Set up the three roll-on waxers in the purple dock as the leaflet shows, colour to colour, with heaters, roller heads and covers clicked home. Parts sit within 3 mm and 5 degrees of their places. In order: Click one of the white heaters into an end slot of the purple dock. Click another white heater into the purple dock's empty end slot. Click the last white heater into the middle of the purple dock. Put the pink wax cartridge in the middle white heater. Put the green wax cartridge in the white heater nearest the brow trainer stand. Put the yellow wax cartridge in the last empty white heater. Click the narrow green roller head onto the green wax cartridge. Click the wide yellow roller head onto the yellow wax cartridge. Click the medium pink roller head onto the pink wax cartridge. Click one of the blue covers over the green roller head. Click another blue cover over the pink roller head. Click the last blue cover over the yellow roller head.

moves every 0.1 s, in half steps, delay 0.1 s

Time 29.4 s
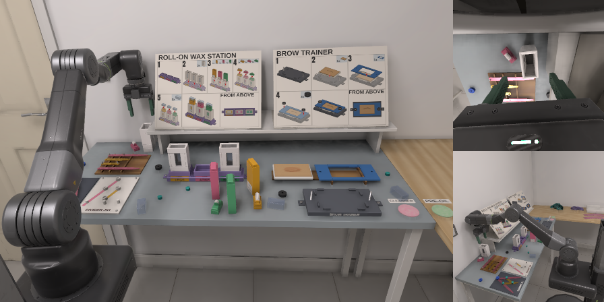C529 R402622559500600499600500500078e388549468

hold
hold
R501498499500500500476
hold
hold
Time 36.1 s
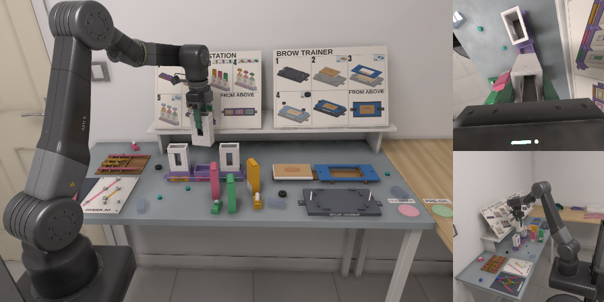C529 R470613496500600500528500596042e417517428

R497588497500470500500
R497564497500478500500
R497532497501488499500
R497510497
hold
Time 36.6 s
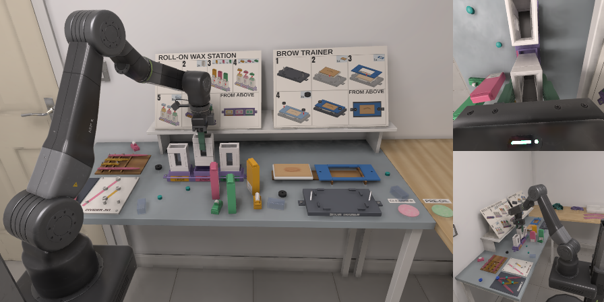C529 R470631496500600500508500600042e420523435

hold
hold
hold
R496496499
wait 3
R497514500
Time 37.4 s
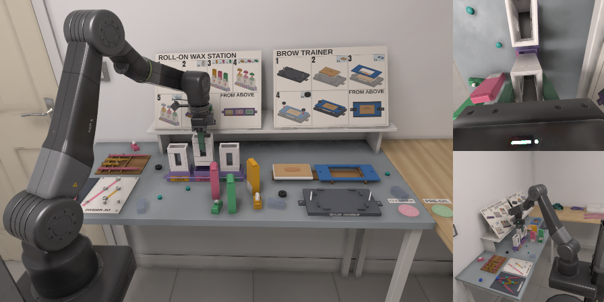C529 R470631496500600500508500600042e420522435

R497528500
R497530500
R499522499
R497522497
R499522499
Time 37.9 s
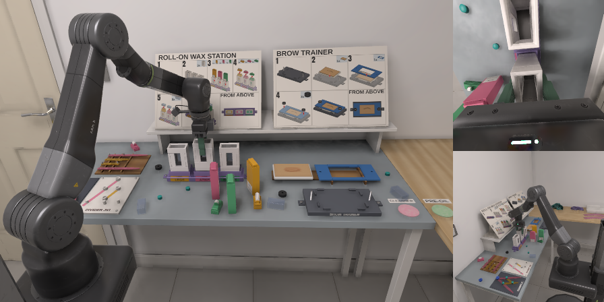C529 R470637496500600500508500600042e421525438

R499522499
R499522499
R497520497
R499526499
R499526499499500501500
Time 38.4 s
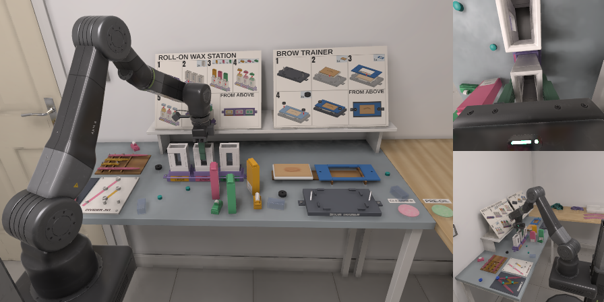C529 R470641496501600500508500600042e422526440

R499524499
R499512499
R499502499
R499500499
hold
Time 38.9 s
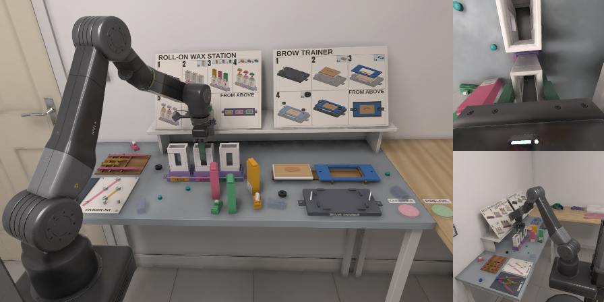C529 R470641496500600500508500600042e422526439

hold
R499498499500500500500
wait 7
R499498499500500500512
hold
hold
hold
R497492497
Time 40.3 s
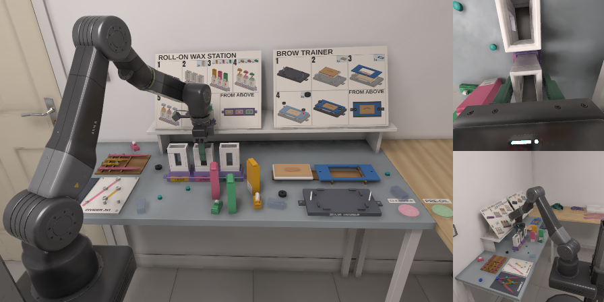C529 R470641496500600500508500600054e422526439

R497468497
R499446499499502501500
R499436499499506501500
R500442497500512500500
R499452493500522500500
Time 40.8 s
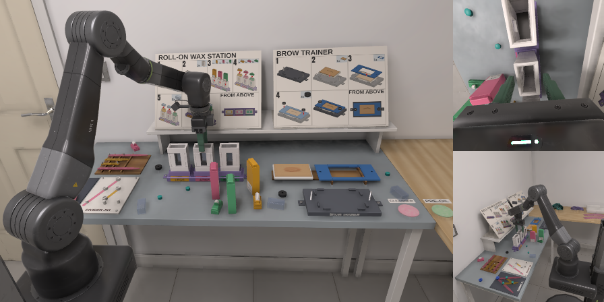C529 R470629496500600500513500599054e420522434

R501462490500532500500
R504468484500536500500
R505472477500536500500
R505478472500536500500
R507484470500536500500
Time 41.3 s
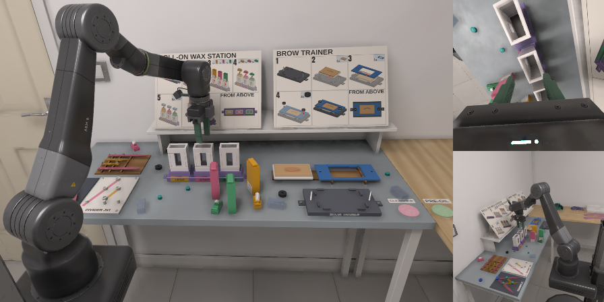C529 R471621492500600500540500592054e419519430

R510488467500536500500
R508492466500536500500
R508496466500536500500
R510498465500536500500
R510502465500536500500
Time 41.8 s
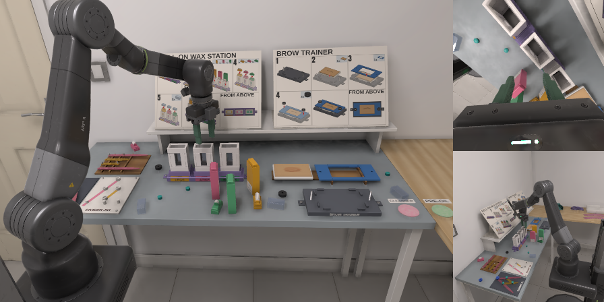C529 R474619483499600500571500571054e419516424

R510502465499536499500
R510502465499536499500
R508504466500536500500
R508506466500536500500
R510508467500536500500
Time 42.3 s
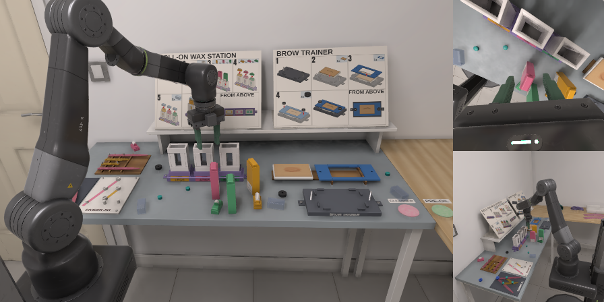C529 R477621475500600500589500546054e419514420

R510510467500536500500
R508512469500536500500
R505516472500536500500
R504520476500534500500
R504520484500528500500
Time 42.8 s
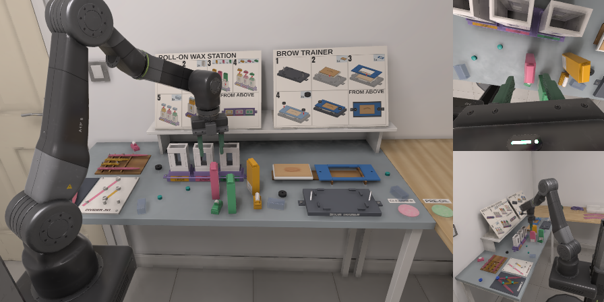C529 R479625468500600500599500514054e421514418

R501516490500520500500
R499508496499510499500
hold
R497498500500500500500
hold
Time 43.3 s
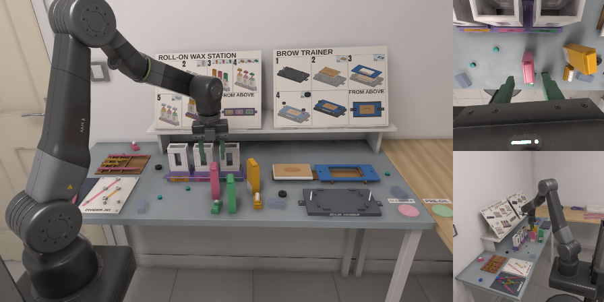C529 R480628466500600500600500502054e422514418

R499508499500500500484
R499538499
R499564499501500499500
R499554499
R497528497
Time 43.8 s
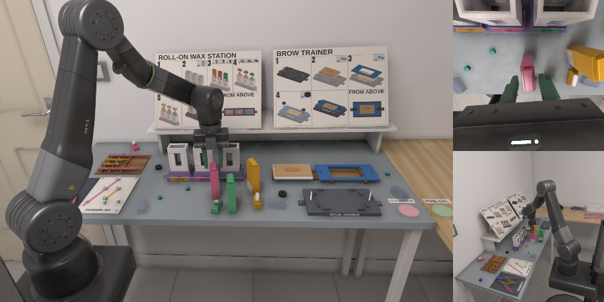C529 R480637466500600500600500502038e424517422

R497508497
hold
hold
R499498499500500500462
hold
hold
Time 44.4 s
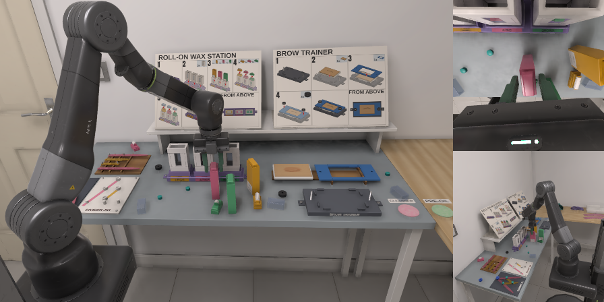C529 R480639466500600500600500502027e426518423

hold
hold
hold
R497470500
R497442500500498500500
R497434497500490500500
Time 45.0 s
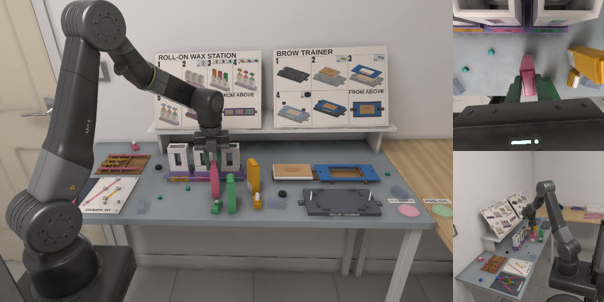C529 R480633466500600500600500502025e424516421

R497442497500480500500
R497446500500470500500
R497448503500464500500
R496450507500462500500
R494450509500462500500
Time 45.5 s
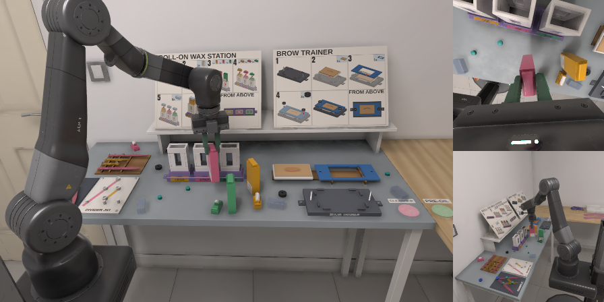C529 R480619467500600500596500529025e419512415

R494450511500462500500
R492452514500462500500
R490456518500462500500
R490456524500462500500
R489460528500460500500
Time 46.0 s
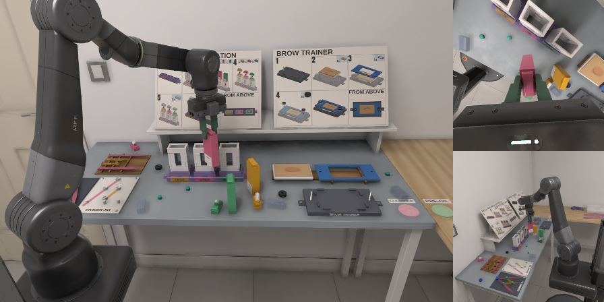C529 R478608471500600500581500558025e417511414

R486464531500460500500
R485468535501462499500
R485472538501462499500
R483478540500462500500
R483482543500462500500
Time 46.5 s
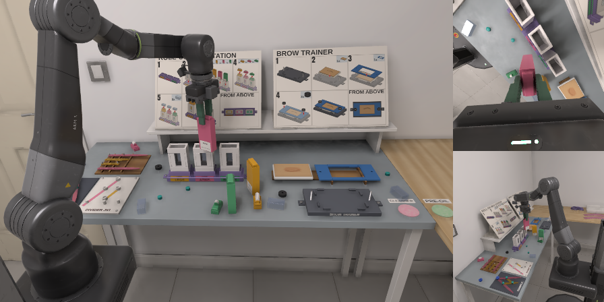C529 R475599482500600500552500585025e415512417

R483484543501462501500
R482486544501462501500
R483492543500462500500
R483502540500464500500
R486510528501470499500
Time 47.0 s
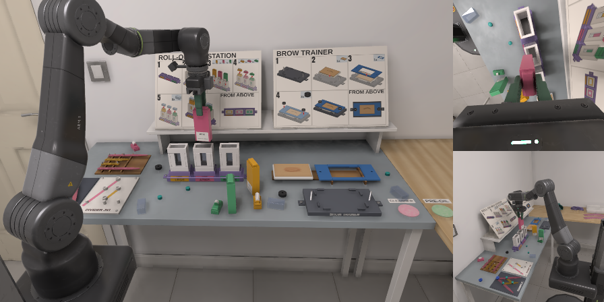C529 R471597493500600499523501597025e415514422

R492516517501476499500
R496510504500486500500
hold
hold
R497498497
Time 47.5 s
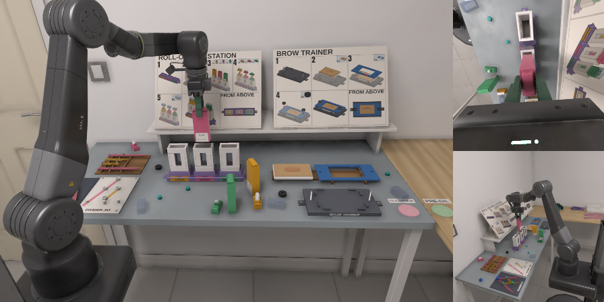C529 R470600496500600500508500600025e415516426

hold
hold
R497512497
R496526499501500499500
R496530499
R497524497
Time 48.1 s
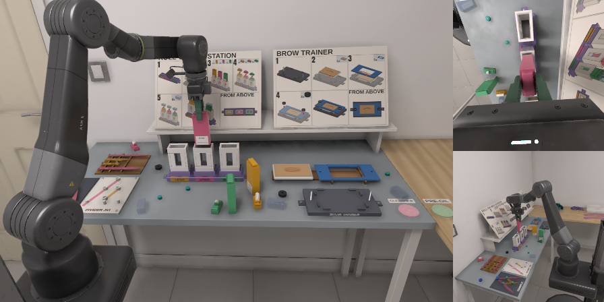C529 R469605496500600500508500600025e415516427

R500528497
R499542499
R499566499
R499580499
R497574497
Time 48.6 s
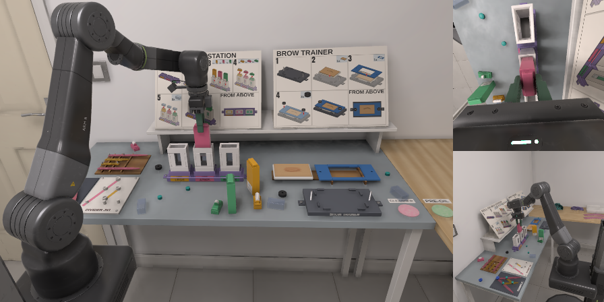C529 R470617496500600500508500600025e417518430

R497554497
R497534497
R499520499
R499508499
hold
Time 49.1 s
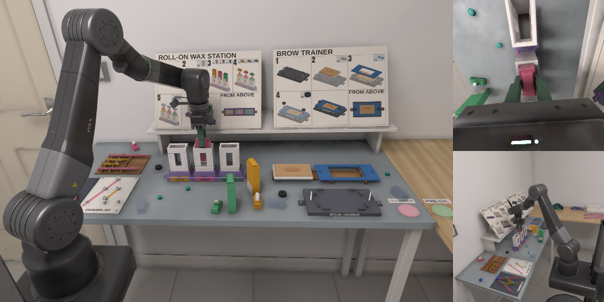C529 R470629496500600500508500600025e419522434

hold
R499500499500500500513
hold
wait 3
R497498497
R497484497
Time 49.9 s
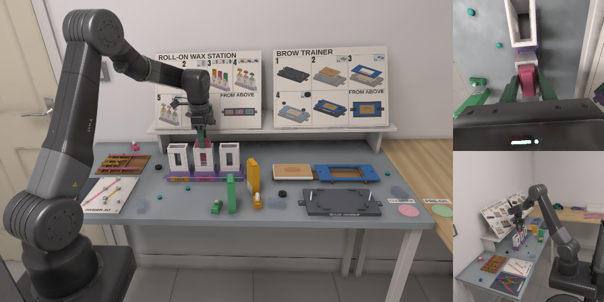C529 R470629496500600500508500600038e419522435

R499460499
R501446493501508499500
R506452483500520500500
R510466470500528500500
R517480460500534500500
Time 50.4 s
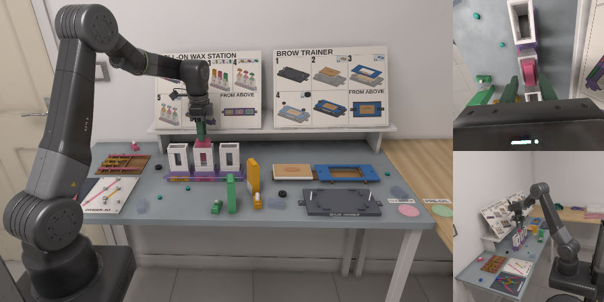C529 R470620495500600500515500599038e418519430

R521490450500536500500
R522498449500538500500
R521500450500538500500
R521502450500538500500
R522502449500538500500
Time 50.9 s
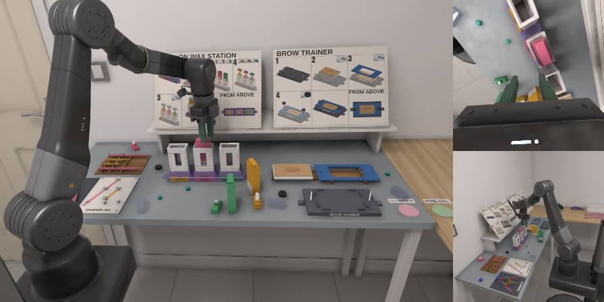C529 R476618483500600500547499588038e419516423

R522502449500538500500
R522502449499538501500
R521502450500536500500
R521502450500536500500
R521502450500538500500
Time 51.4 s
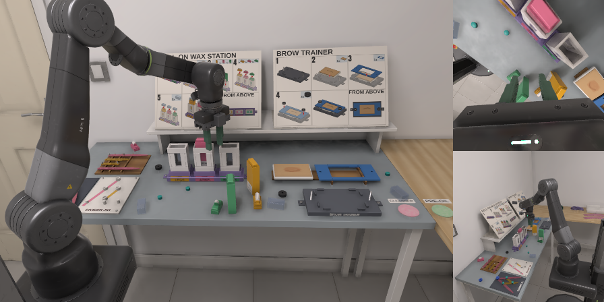C529 R482619470500600500574500567038e421514418

R521504450499538499500
R521504450499538499500
R521506450500538500500
R521508450500538500500
R519512452500536500500
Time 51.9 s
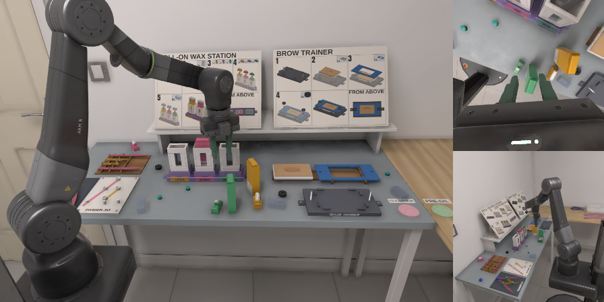C529 R489621456500600501594500533038e424512412

R518518453500536500500
R514524463500534500500
R510526479499528499500
R503520489499518499500
hold
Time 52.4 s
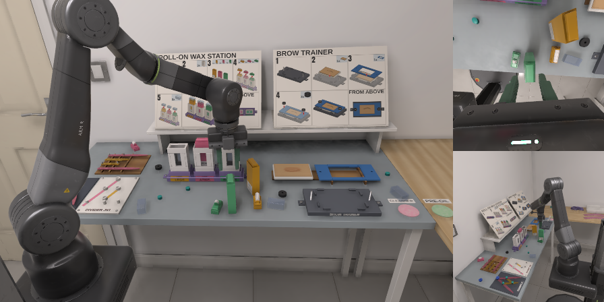C529 R493626447500600500600500506038e427513410

hold
hold
R500536500
R501568501500498500500
R501560501
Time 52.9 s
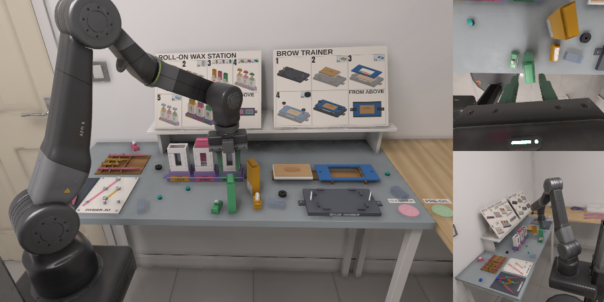C529 R493630446500600500600500503038e429514412

R499530499
R497510497
hold
hold
R499498499500500500462
hold
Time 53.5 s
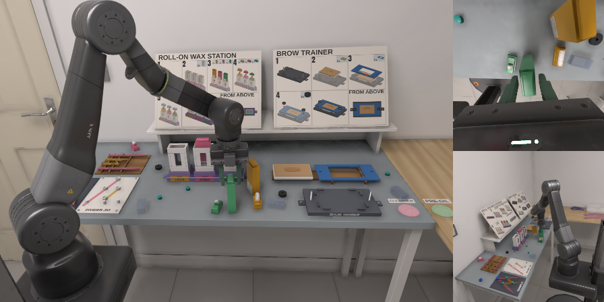C529 R494639446500600500600500504038e433517415

hold
hold
hold
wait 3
R497470500
R497444500500502500500
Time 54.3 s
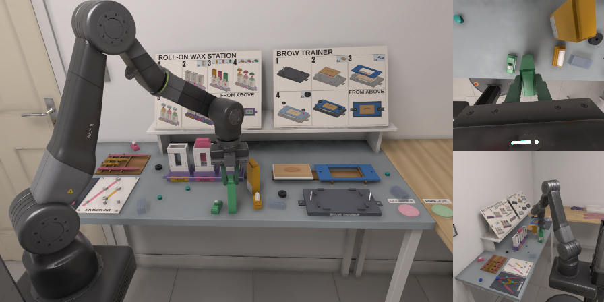C529 R494639446500600500600500504025e433517415

R497436500500510500500
R497446503500518500500
R499450510500528500500
R499454516500534500500
R497458523500536500500
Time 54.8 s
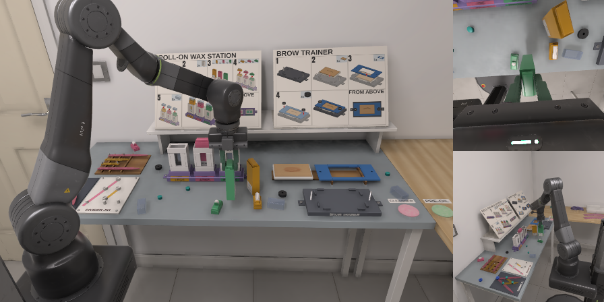C529 R494625448500600500600500491025e427513411

R497462528500536500500
R499464533500538500500
R497466534500538500500
R497468537500536500500
R499470538500536500500
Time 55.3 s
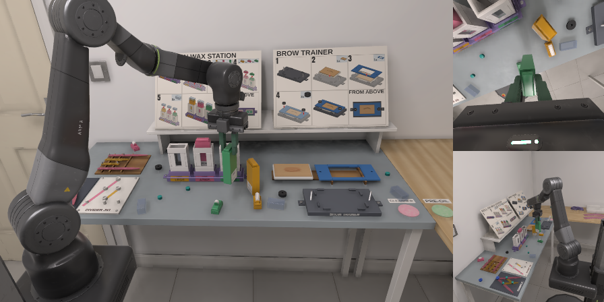C529 R494615455500600500590500457025e425513412

R499472538501538499500
R498474540501538499500
R495474540501536501500
R498474540501536501500
R498474540500536500500
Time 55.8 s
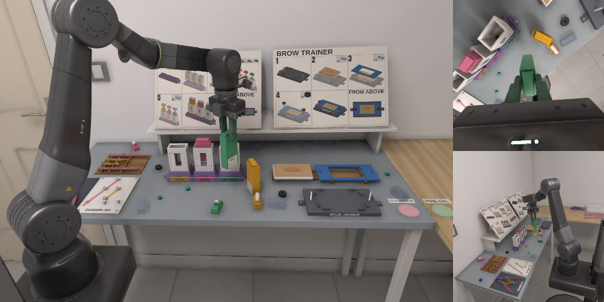C529 R494608466500600500571500429025e425514415

R496476541500536500500
R496478541500538500500
R499476541501538499500
R499476541501536499500
R498478540500536500500
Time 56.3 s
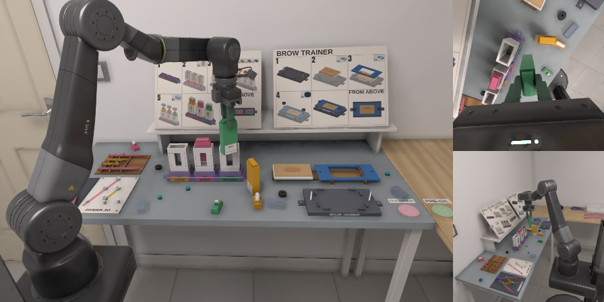C529 R494602479500600500539500408025e426517422

R498480542500538500500
R496482544501538499500
R496486544501536499500
R498492540500534500500
R499506530500530500500
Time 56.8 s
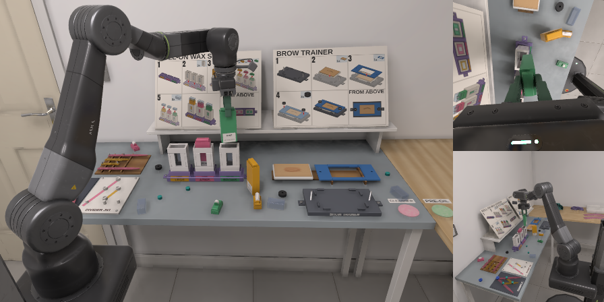C529 R494598491500600500506500400025e427522429

R497514517501522499500
R497508506503512500500
hold
hold
R497498497
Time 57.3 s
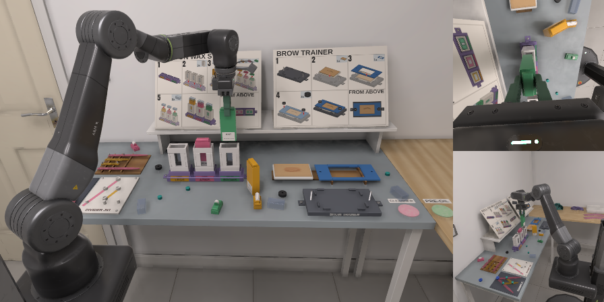C529 R494600494500600501492501400025e428523431

R497500497
R497514497497500500500
R496528496
R494530497497500500500
R497524497
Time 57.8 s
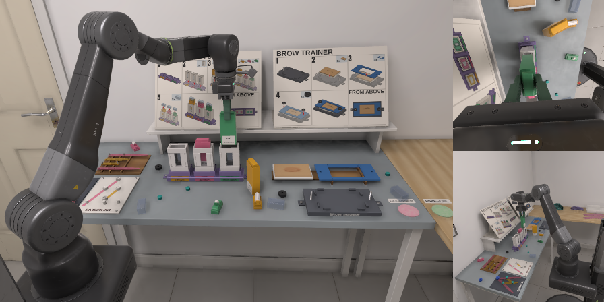C529 R493604494500600499492499400025e429524432

R497530497
R497542497
R497564497
R497580497
R497574497
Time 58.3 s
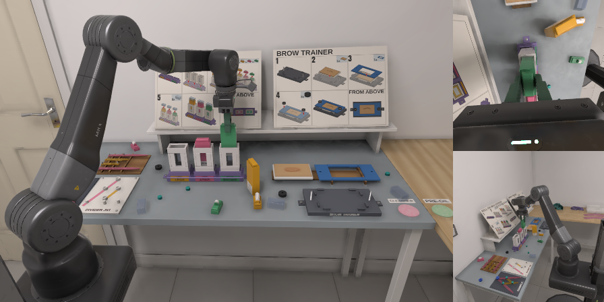C529 R493617494500600499492499400025e430526434

R497554497
R497534497
R497522497
R497510497
hold
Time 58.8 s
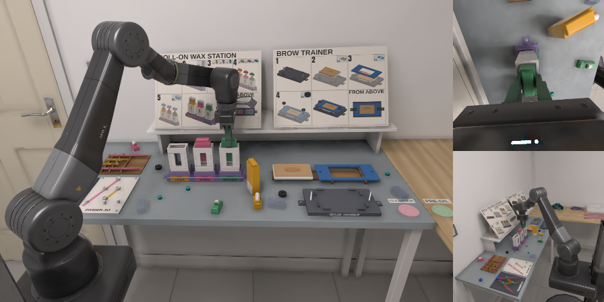C529 R493629494500600499492499400025e433529437

hold
R499498499500500500500
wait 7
R499498499500500500513
hold
hold
hold
hold
R497498497
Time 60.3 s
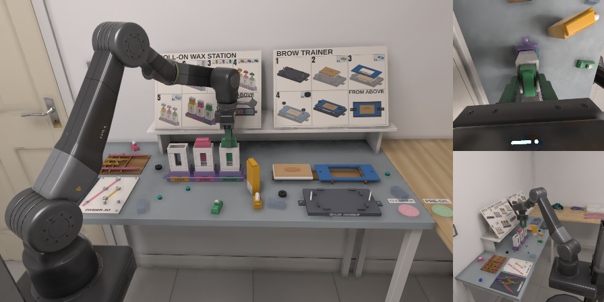C529 R493629494500600499492499400038e433530438

R497492497
R497470497
R499452496500504500500
R503452491500514500500
R508464486500526500500
R515478476500534500500
